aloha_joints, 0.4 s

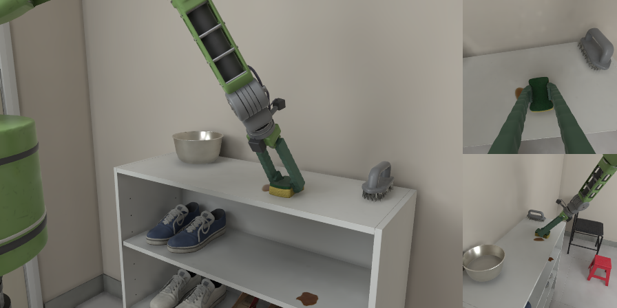R joints 87 60 89 -87 -26 51, 245 -752 891, 46 -45 -77, -70 -71 0, 42. Torso joints 91. Camera -798 -425 1224, 96 -16 -23, -16 -99 0
[1.523, 1.054, 1.561, -1.514, -0.452, 0.896, 0.30, 0.091]

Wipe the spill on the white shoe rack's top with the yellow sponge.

[1.510, 1.054, 1.572, -1.486, -0.445, 0.876, 0.28, 0.090]
